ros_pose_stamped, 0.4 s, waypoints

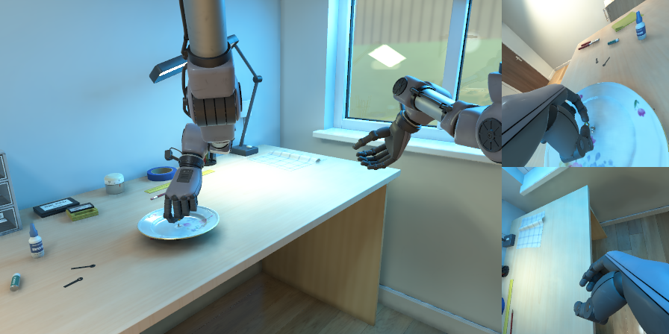R 479 -196 178, 31 86 -40, 44 -50 -75, 27, tips 15 26 124, 22 68 126, 5 68 125, -13 68 122, -33 69 110. L 407 304 37, 0 0 -100, 93 -36 0, 0, tips 15 -37 108, 22 -56 109, 5 -45 65, -12 -43 58, -28 -40 52. Base. Camera -456 217 430, 95 -11 -29, -12 -99 -2
right_pose: {position: {x: 0.4787, y: -0.1959, z: 0.1782}, orientation: {x: -0.828, y: -0.113, z: -0.256, w: 0.486}}
right_gripper: {position: 0.0271}
right_thumb: {thumb_x: 0.0149, thumb_y: 0.0258, thumb_z: 0.1239}
right_index: {index_x: 0.0223, index_y: 0.0680, index_z: 0.1257}
right_middle: {middle_x: 0.0050, middle_y: 0.0678, middle_z: 0.1250}
right_ring: {ring_x: -0.0127, ring_y: 0.0682, ring_z: 0.1215}
right_little: {little_x: -0.0327, little_y: 0.0690, little_z: 0.1096}
left_pose: {position: {x: 0.4066, y: 0.3042, z: 0.0366}, orientation: {x: -0.825, y: -0.566, z: -0.002, w: 0.001}}
left_gripper: {position: 0.0000}
left_thumb: {thumb_x: 0.0155, thumb_y: -0.0367, thumb_z: 0.1079}
left_index: {index_x: 0.0217, index_y: -0.0562, index_z: 0.1089}
left_middle: {middle_x: 0.0050, middle_y: -0.0449, middle_z: 0.0647}
left_ring: {ring_x: -0.0117, ring_y: -0.0426, ring_z: 0.0575}
left_little: {little_x: -0.0276, little_y: -0.0396, little_z: 0.0523}
base: {forward: 0.0000, left: 0.0000, turn_left: 0.000}

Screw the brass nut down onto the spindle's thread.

right_pose: {position: {x: 0.4787, y: -0.1958, z: 0.1782}, orientation: {x: -0.828, y: -0.113, z: -0.256, w: 0.486}}
right_gripper: {position: 0.0273}
right_thumb: {thumb_x: 0.0151, thumb_y: 0.0266, thumb_z: 0.1240}
right_index: {index_x: 0.0227, index_y: 0.0681, index_z: 0.1257}
right_middle: {middle_x: 0.0050, middle_y: 0.0677, middle_z: 0.1250}
right_ring: {ring_x: -0.0128, ring_y: 0.0687, ring_z: 0.1215}
right_little: {little_x: -0.0321, little_y: 0.0685, little_z: 0.1096}
left_pose: {position: {x: 0.4085, y: 0.3059, z: 0.0287}, orientation: {x: -0.825, y: -0.566, z: -0.002, w: 0.001}}
left_thumb: {thumb_x: 0.0165, thumb_y: -0.0407, thumb_z: 0.1059}
left_index: {index_x: 0.0217, index_y: -0.0523, index_z: 0.1069}
left_middle: {middle_x: 0.0050, middle_y: -0.0444, middle_z: 0.0650}
left_ring: {ring_x: -0.0115, ring_y: -0.0418, ring_z: 0.0582}
left_little: {little_x: -0.0274, little_y: -0.0398, little_z: 0.0527}
